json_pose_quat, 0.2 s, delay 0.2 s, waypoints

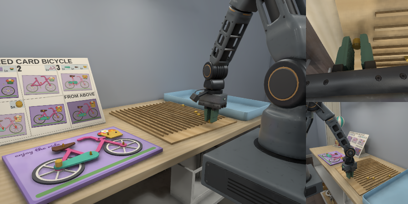R 369 -125 43, 0 0 -100, 100 6 0, 15. Base. Camera -81 584 291, 73 -65 -23, -66 -75 2
{"arm": {"position": [0.369, -0.125, 0.043], "rotation": [0.002, 0.685, 0.728, 0.001], "gripper": 0.015}, "base": [0.000, 0.000, 0.000]}

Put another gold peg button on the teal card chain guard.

{"arm": {"position": [0.369, -0.125, 0.067], "rotation": [-0.001, 0.685, 0.728, 0.001], "gripper": 0.000}}
